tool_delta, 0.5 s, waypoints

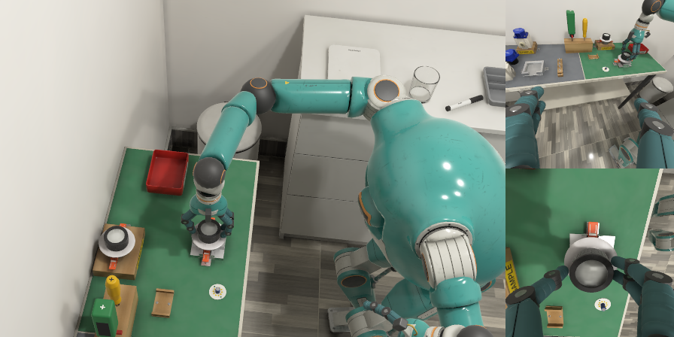R -22 1453 934, 0 100 -1, 100 0 2, 61, tips 0 -40 145, 12 39 147, -12 39 147. L 301 1271 569, -76 58 30, 33 -5 94, 126, tips 0 75 145, 12 -74 147, -12 -74 147. Base. Camera 2305, 5 79 62, 100 -6 0

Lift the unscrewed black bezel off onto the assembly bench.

R501501500500500633501t500500500i500500500m500500500 L501500499500500500500 B499500500
